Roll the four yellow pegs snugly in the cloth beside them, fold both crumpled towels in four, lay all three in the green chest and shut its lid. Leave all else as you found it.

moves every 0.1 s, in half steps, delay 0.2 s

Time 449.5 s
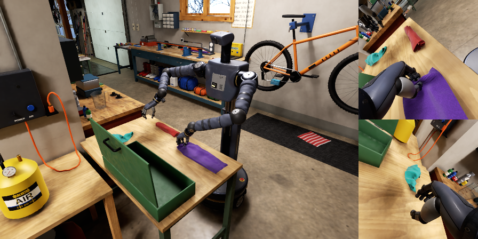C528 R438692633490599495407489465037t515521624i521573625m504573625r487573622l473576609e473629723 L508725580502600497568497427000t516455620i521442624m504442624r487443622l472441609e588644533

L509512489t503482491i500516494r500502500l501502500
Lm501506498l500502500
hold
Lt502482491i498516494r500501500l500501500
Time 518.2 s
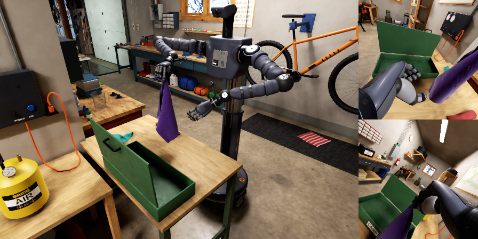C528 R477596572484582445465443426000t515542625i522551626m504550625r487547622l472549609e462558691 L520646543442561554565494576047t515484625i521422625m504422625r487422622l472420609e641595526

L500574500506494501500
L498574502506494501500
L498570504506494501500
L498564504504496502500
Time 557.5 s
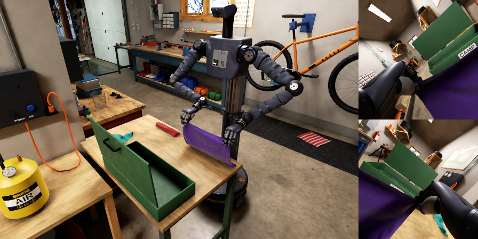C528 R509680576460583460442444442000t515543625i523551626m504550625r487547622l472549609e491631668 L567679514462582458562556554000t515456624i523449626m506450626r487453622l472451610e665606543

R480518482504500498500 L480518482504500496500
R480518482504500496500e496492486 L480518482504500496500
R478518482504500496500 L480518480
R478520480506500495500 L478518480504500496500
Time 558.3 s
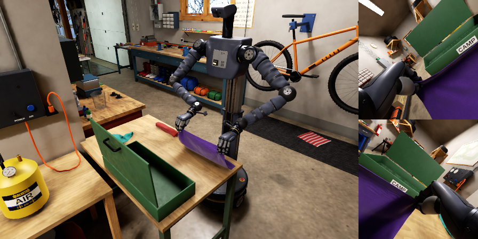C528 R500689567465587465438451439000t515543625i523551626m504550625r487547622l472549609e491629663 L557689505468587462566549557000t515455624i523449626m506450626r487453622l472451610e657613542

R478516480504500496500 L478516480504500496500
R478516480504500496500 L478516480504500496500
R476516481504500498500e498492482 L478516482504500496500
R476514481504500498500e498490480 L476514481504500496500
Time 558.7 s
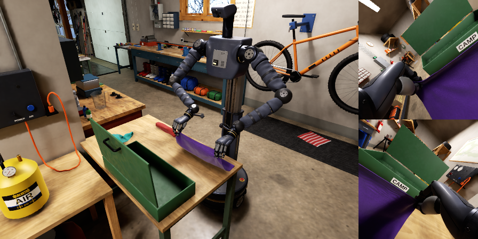C528 R495693563468589468437455437000t515543625i523551626m504550625r487547622l472549609e492629661 L553692501470589465567545559000t515455624i523449626m506450626r487453622l472451610e651617541

R478514480504500496500 L476514479504500496500
R478514480506500495500 L477514478504500496500
R476512479504500496500 L478514480502500496500
R476512479504500496500 L476514481504500496500e467502490
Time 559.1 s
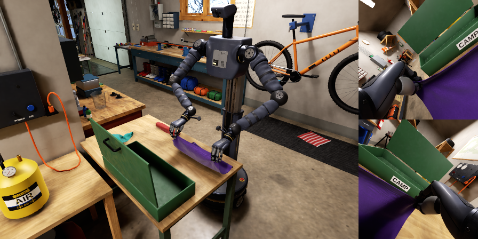C528 R491696559470591470436458436000t515543625i523551626m504550625r487547622l472549609e492627657 L548695497473591467568542560000t515455624i523449626m506450626r487453622l472451610e645619540

R478512482504500498500 L478512482504500496500e467500490
R480512484504500498500 L480508482502500496500e471500493
R485508488 L485508488502500498500e479502496
R491504493502500498500 L491504493
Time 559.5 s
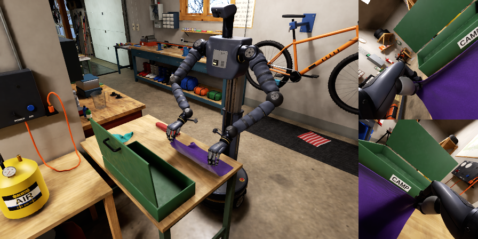C528 R485699555473592473434462435000t515543625i523551626m504550625r487547622l472549609e493626653 L543698492476592469570539560000t515455624i523449626m506450626r487453622l472451610e638619539

L498502498
R500498500
hold
hold
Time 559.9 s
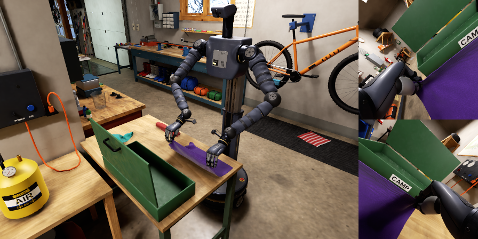C528 R485699554473593474434463435000t515543625i523551626m504550625r487547622l472549609e493626652 L542699492476592470570538561000t515455624i523449626m506450626r487453622l472451610e636620538

hold
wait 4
R502500504 L502500502
R509500505498500502500 L509500505
R517502510 L517502512498500500500
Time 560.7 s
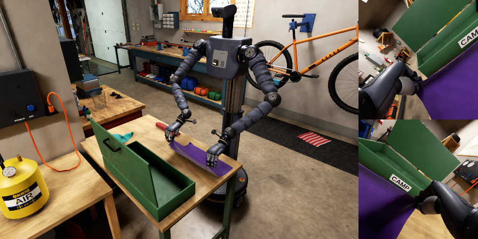C528 R485699554473593473434462435000t515543625i523551626m504550625r487547622l472549609e493626652 L543699492476592470570538561000t515455624i523449626m506450626r487453622l472451610e636620538

R524504515496498502500 L524504517498500502500
R526504521496500504500 L526504519496500504500
R531506523496500504500e505510511 L528504519496500504500
R530506521496500504500e505510510 L529506523496500504500
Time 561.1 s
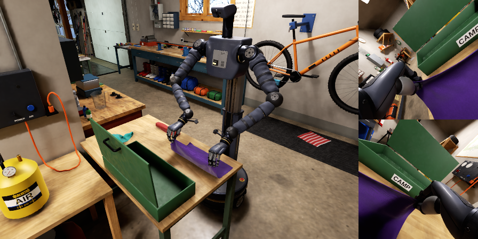C528 R489700557471591471435459435000t515543625i523551626m504550625r487547622l472549609e494628655 L547699495474591468569540560000t515455624i523449626m506450626r487453622l472451610e641621540

R528508521494500505500e509512511 L530508521496500504500
R530510521494500505500 L530508521496500504500
R530510521496500504500 L530508521496500504500
R531510523496500502500 L529510523496500504500
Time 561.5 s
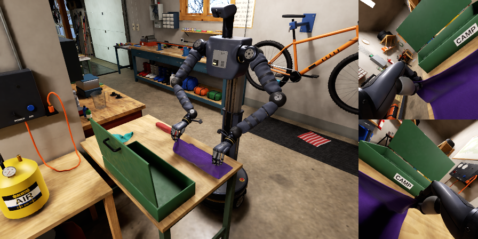C528 R496701562468589468437454437000t515543625i523551626m504550625r487547622l472549609e496631657 L554701500471589466567545559000t515455624i523449626m506450626r487453622l472451610e647622544

R528510521496500504500 L529512523496500504500
R528514521496500504500 L529512523496500504500e517502510
R526514521496500504500 L527514523496500504500
R524516521496500504500 L524516521496500504500
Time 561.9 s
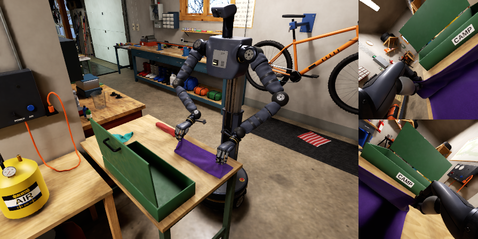C528 R503704567465587465438451438000t515543625i523551626m504550625r487547622l472549609e499634660 L560703505468587463566549557000t515455624i523449626m506450626r487453622l472451610e652622547

R524516521494500505500 L524516521494500505500
R525518523494500505500e515512504 L524518521494500505500
R523520522494500505500 L523522522496500504500
R520524520496500504500 L523524522496500504500
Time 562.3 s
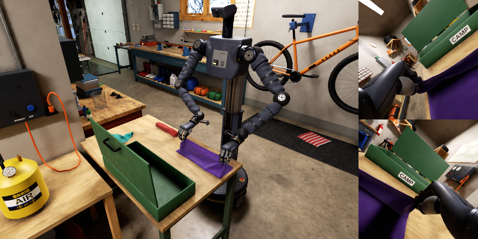C528 R508707571462584462440446440000t515543625i523551626m504550625r487547622l472549609e502637662 L565707509465585460564553556000t515456624i523449626m506450626r487453622l472451610e655624550

R520526520496500504500 L521524522494500505500
R520526520494500505500 L520526518494500505500
R520526520494500505500 L520528518494500505500
R518528516496500504500 L518528518496500504500
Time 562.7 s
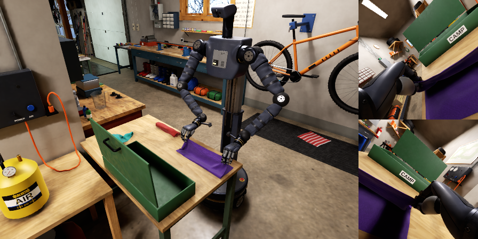C528 R512712575460582460442443442000t515543625i523551626m504550625r487547622l472549609e507640663 L569712513462582458562557554000t515456624i523449626m506450626r487453622l472451610e655627554

R516528514496500504500 L516528514496500504500
R513528513496500504500 L513528511496500504500
R511526511 L511528511
R509520507498500502500 L507520507498500502500
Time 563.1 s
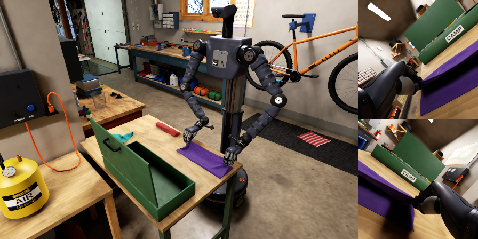C528 R515719578457579457444439444000t515543625i523551626m504550625r487547622l472549609e514643663 L573719517459580455560560552000t515456624i523449626m506450626r487453622l472451610e654630557

R503514506 L504512504
R502506502
hold
hold
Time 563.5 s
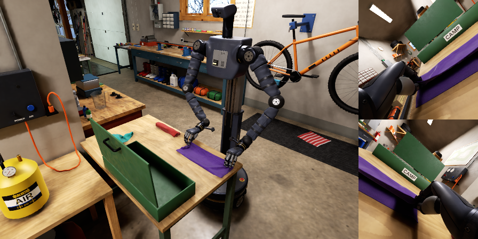C528 R516721579456579456444438444000t515543625i523551626m504550625r487547622l472549609e517644662 L574721517458579455560561552000t515456624i522449626m506450626r487453622l472451610e652632559

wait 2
R502498504 L504500504
R507498507 L509502507
R509500509 L511502507
R507500507t504532484 L509500507t504471485i496518491m499512494
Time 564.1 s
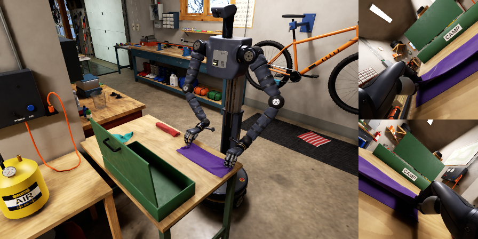C528 R516721580456579457444438444000t515543625i523551626m504550625r487547622l472549609e517644663 L574721518459579455560561552000t515456624i522449626m506450626r487453622l472451610e652632559

R504498504t503523489i497487494m501495497r500503500l500503500 L504498504t503480490i497512494m499508495r500497500l500496500
R500496500t501509496i498495498m500500499r500505500l500505500 L500496502t501493497i498504498m498502498r500495500l500497499
R500494500t500490499i499510500m500511500r500512500l499515501 L500494500t500511501i499489501m498490500r500489500l499484501
R500492500t500496500i500503500m500505501r500505500l499505500 L502494500t501507501i499497499m499495499r500494500l500495500
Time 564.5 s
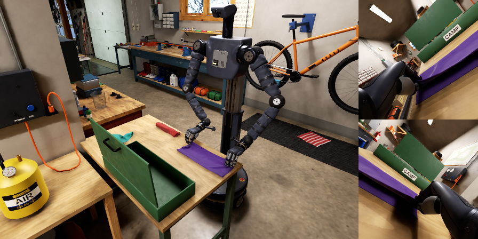C528 R518721581456579457445438444000t515543625i522551626m504550625r487549622l472550609e517645664 L576721519459579455560561552000t514455624i522448626m506449626r487452622l472450610e653632559

R500494502t500488500i499512499m500512500r501508499l500507500 L504494500t501516501i499489499m499487499r500488500l500491500
R499496508t500489500i500510499m500509500r500508500l501508499e490496501 L506494499t500512500i499491499m499490499l501493499
R500496516t500491500r500509500l501508500 L514494498t500508500m500492500r500491500l501492500
R500496522t500496500i500503500l500506500 L522496500l501494500
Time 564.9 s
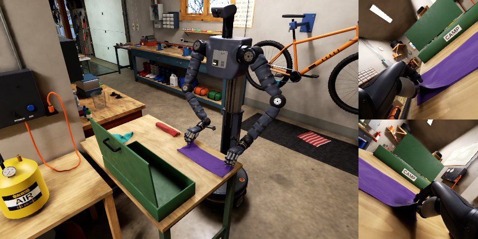C528 R518720582456579457445438444016t515532624i521562625m504563625r488560621l472562609e516644664 L576720519459579455560561552017t515469624i521437625m504437625r487438622l472438609e655631559

R502496532r500503500l500503500 L530496501l500497500
R502494538t500499500i500501500m500501500r500502500l500503500 L536494500t500501500i500499500m500499500r500498500l500497500
R502488538i500501500 L538486500
R502480534t500497500i500503500m500503500r500503500l500503500 L534480500t500503500i500497500m500497500r500497500l500497500
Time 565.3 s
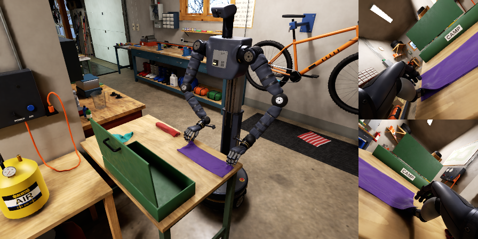C528 R518719587456579457444438444023t515528624i521566625m504566625r487566622l472568609e512644669 L582719519459579455560561552023t515472624i521434625m504434625r487434622l473432609e658628558

R501474526 L528474499
R500468520t500496500i500504500m500504500r500504500l500504500 L518466498t500504500i500496500m500496500r500496500l500496500
R497466512 L512464497
R497468506e477488507 L506470497
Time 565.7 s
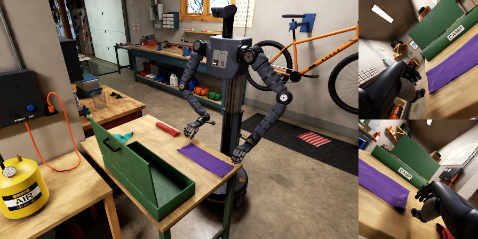C528 R518713594456579457444438444030t515525624i521569625m504569625r487570622l472572609e508643675 L589713519459579455560561552030t515475624i521431625m504431625r487430622l473428609e664622556

R498480500 L502482500
hold
hold
R500500500
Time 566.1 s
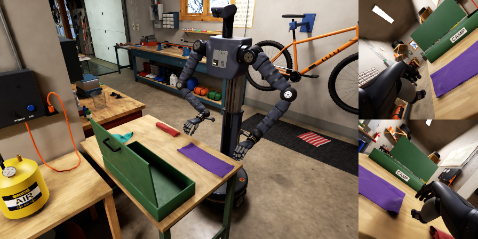C528 R518709595456579457445438444033t515523624i521571625m504571625r487571622l473574609e504641676 L589709518459579455560561552033t515477624i521429625m504429625r487428622l473426610e667619555

L498500500t500501500
R498496502498498498500 L496494500500504500500
R496490504498496498500 L492488503500508498500t500503500i500498500m500498500r500498500l500498500
R495482507500492498500 L487478506501514494500
R493476511500488498500 L481468508503520492500t500504500i500496500m500496500r500496500l500496500
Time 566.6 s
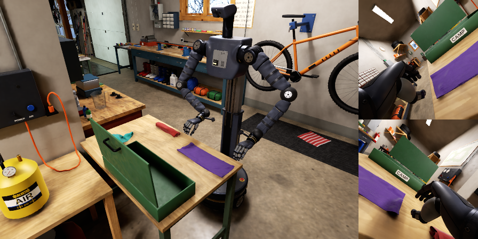C528 R518708595457579455445438444033t515523624i521571625m504571625r487571622l473574609e503640676 L589707518458579456561561550035t515478624i521428625m504428625r487428622l473426610e667618554

R489468513500486496500 L477462509505524491500
R488466515500484496500 L473460511507526489500t500504500i500496500m500496500r500496500l500496500
R489464513500484496500 L471460511505526489500
R489464513498484496500t500499500r500501500 L473460511505526489500t500504500i500496500m500496500r500497500l500496500
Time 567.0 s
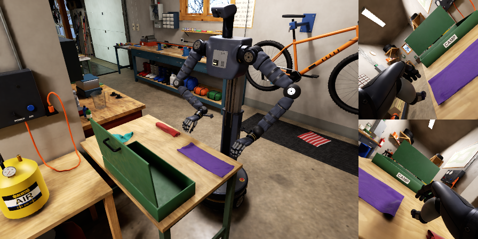C528 R516701597464580451449440439033t515523624i521571625m504571625r487571622l473574609e495635682 L584700521457583466573555541043t515482624i521424625m504424625r487423622l473422610e669609548

R489466513498484496500e458464521 L473462511507528489500
R489466513500484496500e460462519 L473464511507528489500t500504500i500497500m500497500r500497500l500497500
R489464511500484496500e462462522 L471468511505526491500i500497500m500498500r500497500l500498500
R489464513498484496500i500501500m500501500e467462526 L471470513505526491500t500504500i500497500m500497500r501496500l500497500
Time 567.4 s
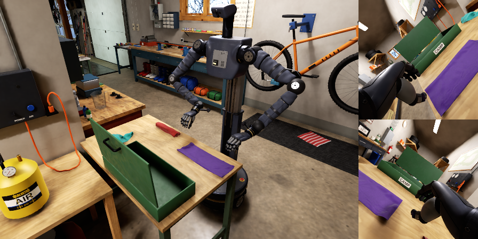C528 R514695600471580447455440434034t515522624i521571625m504571625r487572622l473574609e486628687 L578693523458588476583548529050t515485624i521421625m504421625r487421622l473418610e669600543

R489466513498484496500e469460526 L471470513505528489500i500497500m500497500l500497500
R489466513500486496500e471462525 L473474513505526489500t501503500i500497500m500496500r500497500l500497500
R491474511500488496500e478470521 L479482510505520491500t501503500i500497500r500497500l500497500
R495482507500492498500 L485490508504514496500m500498500
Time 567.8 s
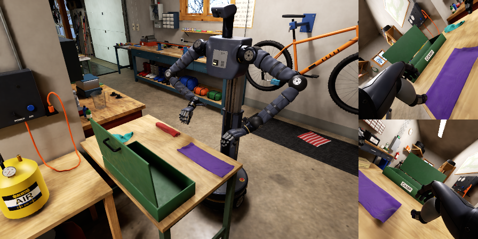C528 R512687602480580444461441430035t515522624i521572625m504572625r487572622l473574609e479620692 L572687526461591488591540512057t514489624i521417625m504417625r488417622l472414610e668595539

R496486504498494498500 L485492506502512498500e477482478
R496486504500494498500 L485494508504510496500l500499500e471474471
R494486505500494498500l500501500 L488490503502510496500t500502500i500498500m500498500r500498500e466466467
R493484507500492498500 L489492507499512494500e462466468
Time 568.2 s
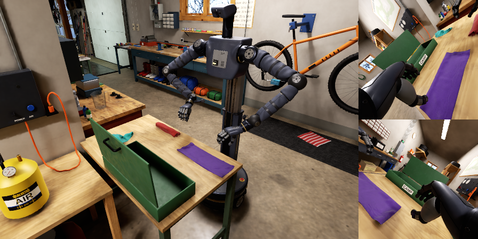C528 R511682604485580442465441427035t515522624i521572625m504572625r487572622l473574609e476615695 L568684528464593495593536503062t515492624i521415625m504415625r488414622l472411609e663591534

R493482509498492498500 L485490508499514494500e458464468
R495480509500492498500 L483492510499514494500e450464467
R495480507500490498500 L483492510499516494500t500502500i500498500m500498500r500498500l500498499e442460466
R493476509500488498500 L479490510497520492500e430452465
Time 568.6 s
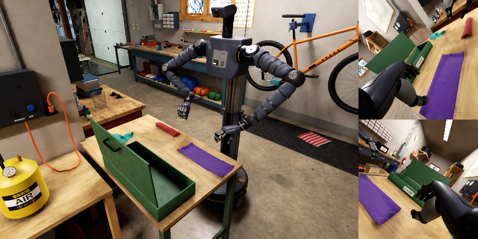C528 R510679606490580441468441426035t515522624i521572625m504572625r487572622l473575609e474611698 L566683530468595497594532494065t515493624i521413625m504413625r488413622l472411609e654584528

R491472509498488498500t500499500r500501500 L479488510495520490500t500503500i500497500m500497500r500497500l500496499e428448470
R489468511498486496500 L485490508495514492500
R489468513500486496500
R493478509500490498500
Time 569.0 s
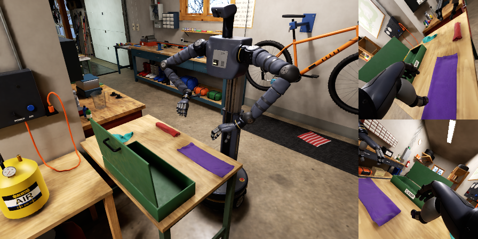C528 R509674607495580440473441424035t515522624i521572625m504572625r487573622l473575609e471603703 L562681532472596499594527481070t515496624i521411625m504411625r488410622l473411609e641575522

R500492504
hold
hold
hold
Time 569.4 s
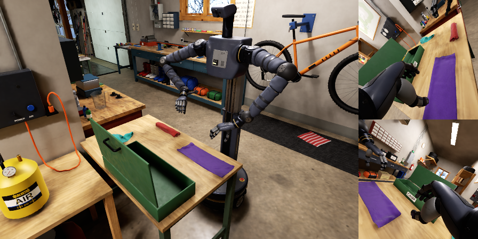C528 R508670609500580440477441422035t514521624i521572625m504572625r487573622l473575609e471600706 L562680532473596499594526480072t515496624i521410625m504410625r488409622l473409609e641575522

hold
R500502500 L500502502
R502510500e498510496 L500510502e496508498
R502522500e498522498 L500522500e498522498
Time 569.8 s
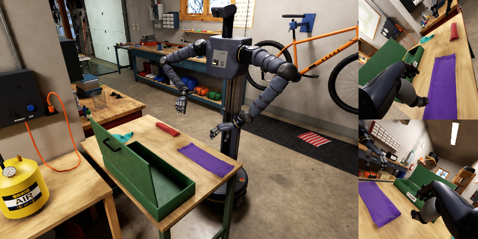C528 R508670609500580440477441422035t514521624i521572625m504572625r487573622l473575609e471600706 L562680532473596499594526480072t515496624i521410625m504410625r488409622l473409609e641575522

R500532500e500534500 L500534498e502534500
R498542500e500542500 L500544498e498542500
R500554500e502550498 L500554500e494550499
R500552500e502550498 L500552502e496550498
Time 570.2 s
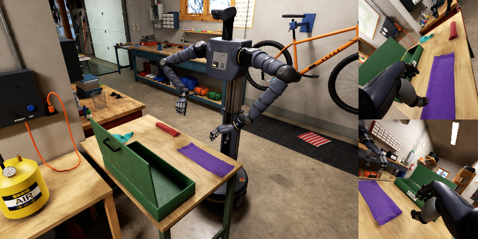C528 R508676609500580440477441422035t514521624i521572625m504572625r487573622l473575609e470607706 L562686532473596499594526480072t515496624i521410625m504410625r488409622l473409609e640582522

R500546500e500546498 L500546500e498546500
R500542500e500544500 L500542500e502544500
R502544500e500546500 L500544500e500546500
R500544500e500544500 L500544500e500544500
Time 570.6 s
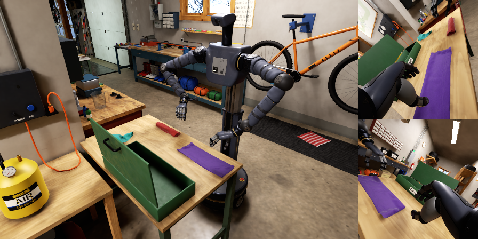C528 R508688608500580440477441422036t514521624i521572625m504572625r487573622l473575609e471617705 L562699532473596499594526480072t515496624i521410625m504410625r488409622l473409609e640592521

R500542500e500542500 L500542500e502544500
R500540500e500540500 L500540500e502542500
R500540502e500540502 L500540500e502540500
R500540500e500540502 L500540500e500540500
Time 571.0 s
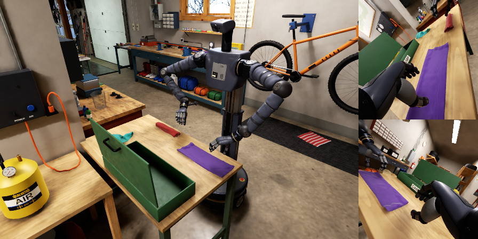C528 R508696608500580440477441422036t514521624i521572625m504572625r487573622l473575609e471627705 L562707532473596499594526480072t515496624i521410625m504410625r488409622l473409609e640602521

R500540500e500540500 L500538500e500538500
R500540500e500540500 L500540500e500540500
R500538500e500540500 L500540500e500540500
R500532500e498536502 L500532500e504536502
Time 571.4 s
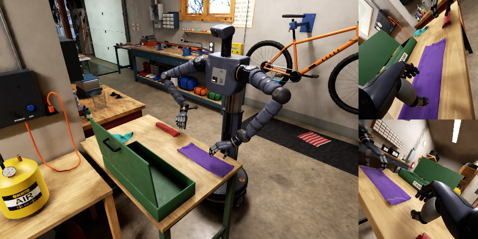C528 R508705609500580440477441422036t514521624i521572625m504572625r487573622l473575609e471635705 L562716532473596499594526480072t515496624i521410625m504410625r488409622l473409609e640611521

R500522500e498526504 L500520500e508526501
Re498512502 Le506512501
hold
hold
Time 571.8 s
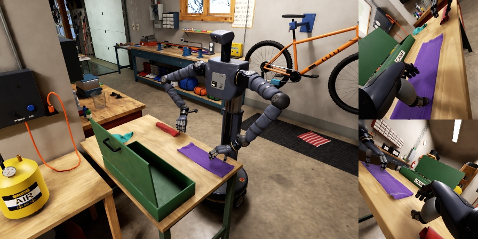C528 R508711608500580440477441422036t514521624i521572625m504572625r487573622l473575609e470641706 L561721532473596499594526480072t515496624i521410625m504410625r488409622l473409609e641616522

hold
R500496500 L500498500t500501500
R500484500e500484500 L500484500e498484500
R500466500e500466500 L500466500e498466500
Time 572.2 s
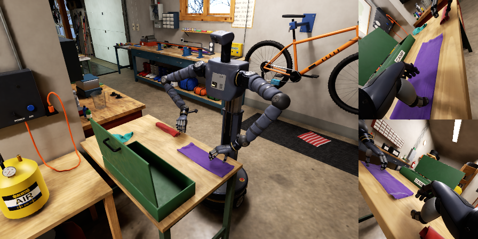C528 R508711609500580440477441422036t514521624i521572625m504572625r487573622l473575609e470641706 L562721532473596499594526480072t515496624i521410625m504410625r488409622l473409609e641616522

R500454500e500456502 L500454500e500454500
R500450502e500454504 L502450502e504454502
R500452502e500454502 L500452502e504454502
R500462500e500458496 L500462500e496460498
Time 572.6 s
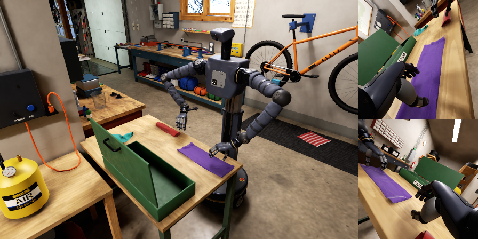C528 R508703609500580440477441422036t514521624i521572625m504572625r487573622l473575609e470632707 L562713532473596499594526480072t515497624i521410625m504410625r488409622l473409609e642607522

R500478498e501472494 L500480500e490474499
Re502490496 Le494490499
hold
L500500500
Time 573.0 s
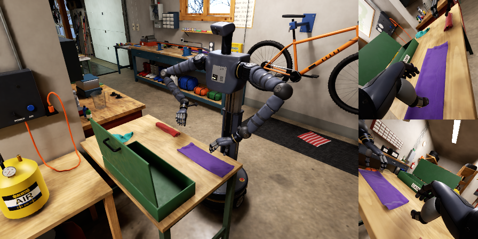C528 R508696608500580440477441422036t514521624i521572625m504572625r487573622l473575609e470626706 L562707532473596499594526480072t515497624i521410625m504410625r488409622l473409609e640601522

hold
R500500502
hold
L494500497498502496500
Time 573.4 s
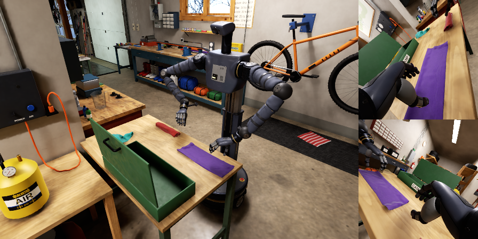C528 R508696609500580440477441422036t514521624i521572625m504572625r487573622l473575609e470626706 L562707532473596499594526480072t515497624i521410625m504410625r488409622l473409609e641601522

L485502490493502493500
R500500500 L474504487487504489500
L470504487484508486500e490516499
L464500488486512481500e488518501
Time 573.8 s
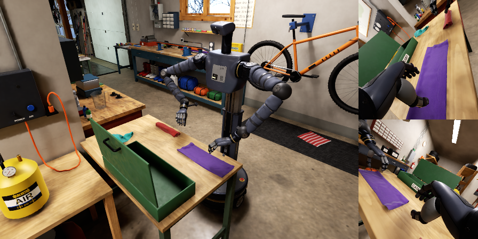C528 R508696609500580440477441422036t514521624i521572625m504572625r487573622l473575609e470626706 L558708530479597493595519476072t515497624i521410625m504410625r488409622l473409609e639602521

Re500498500 L461496494488516479500e486520500
L462488504492520479500e484524500
L464480516496526480500e482524500
L467472526502532482500e482522500
